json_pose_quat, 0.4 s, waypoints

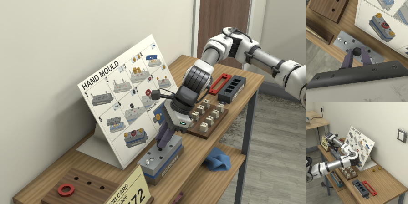R 586 371 98, 29 35 -89, 77 -64 0, 25. Camera 8 1189 894, 50 -67 -55, -81 -59 -1
{"arm": {"position": [0.586, 0.371, 0.098], "rotation": [0.100, -0.879, -0.414, -0.213], "gripper": 0.025}}

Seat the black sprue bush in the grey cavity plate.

{"arm": {"position": [0.587, 0.371, 0.087], "gripper": 0.000}}
